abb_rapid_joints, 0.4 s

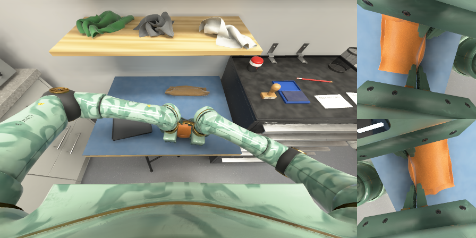R joints 35 26 -61 117 74 -117 23, 359 -66 844, 14 15 -98, 99 -10 13, 5. L joints 74 19 -103 108 82 -87 25, 368 20 842, 12 -9 -99, -99 11 -13, 5. Torso joints 360. Base. Head 0 58. Camera 127 0 1382, 53 0 -85, 0 -100 0
T_ROB_R: MoveAbsJ [34.7,25.6,-60.6,117.1,73.6,-117.0,22.6], vmax, fine, tool0;
T_ROB_R: g_MoveTo 4.7;
T_ROB_L: MoveAbsJ [74.0,19.5,-103.1,108.0,81.7,-87.4,24.6], vmax, fine, tool0;
T_ROB_L: g_MoveTo 4.7;
Set_torso [359.6];
Set_base [0.0,0.0,0.0];
Set_head [-0.1,58.0];

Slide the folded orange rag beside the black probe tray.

T_ROB_R: MoveAbsJ [38.9,25.5,-60.5,120.1,77.9,-122.3,26.6], vmax, fine, tool0;
T_ROB_R: g_MoveTo 4.5;
T_ROB_L: MoveAbsJ [78.6,20.0,-102.0,111.7,84.5,-90.9,28.6], vmax, fine, tool0;
T_ROB_L: g_MoveTo 0.0;
Set_base [-0.1,0.0,0.0];
